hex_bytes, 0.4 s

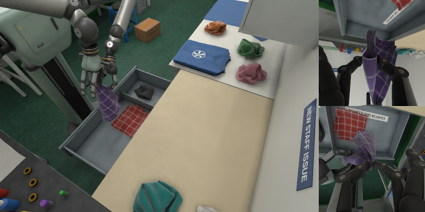R -295 537 524, -12 98 -15, -26 -17 -95, 0, tips 0 -11 144, 23 78 145, 0 7 145, -23 77 145. L -313 675 605, -14 58 -80, 99 0 -16, 7, tips 0 13 145, 23 -101 131, 0 -12 146, -23 -103 129. Base. Camera 1592, -4 81 59, 100 4 0

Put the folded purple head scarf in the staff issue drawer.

800800800800800800FFF800800800800800800800800800800800800800800800800800800FF98007A87FF800800800800860802800800800800800800
